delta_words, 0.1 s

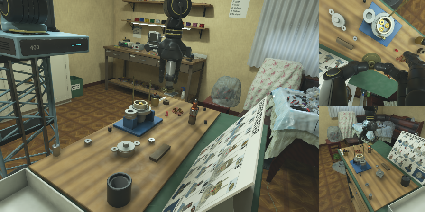R 56 211 725, 2 100 1, 3 -1 100, 13, tips 0 -20 158, 30 95 176, 0 16 160, -30 99 175. Base. Camera 426, 4 38 92, 100 -10 0

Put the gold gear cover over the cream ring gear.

R left 38 up 48 away 17 cw 2 tipleft 1 close 13t500503498i500500500m500494497r500500500 B500500500
